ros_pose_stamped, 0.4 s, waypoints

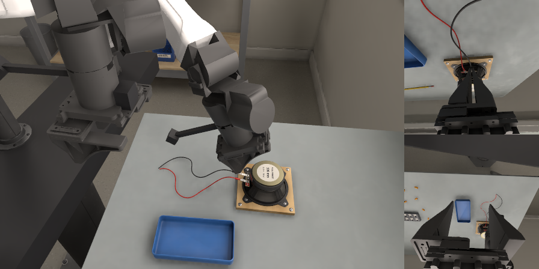R 259 -98 1019, 0 -3 -100, -4 100 -3, 75. L 485 27 850, 44 3 -90, -11 99 -2, 3. Camera 516 -370 1359, -18 68 -71, 97 23 -2
right_pose: {position: {x: 0.2591, y: -0.0984, z: 1.0193}, orientation: {x: 0.019, y: -1.000, z: 0.015, w: 0.001}}
right_gripper: {position: 0.0750}
left_pose: {position: {x: 0.4851, y: 0.0269, z: 0.8500}, orientation: {x: -0.057, y: 0.973, z: 0.004, w: 0.224}}
left_gripper: {position: 0.0028}

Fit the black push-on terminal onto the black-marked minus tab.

right_pose: {position: {x: 0.2588, y: -0.0984, z: 1.0194}, orientation: {x: 0.019, y: -1.000, z: 0.015, w: 0.001}}
left_pose: {position: {x: 0.4878, y: 0.0272, z: 0.8494}, orientation: {x: -0.058, y: 0.973, z: 0.003, w: 0.225}}
left_gripper: {position: 0.0000}
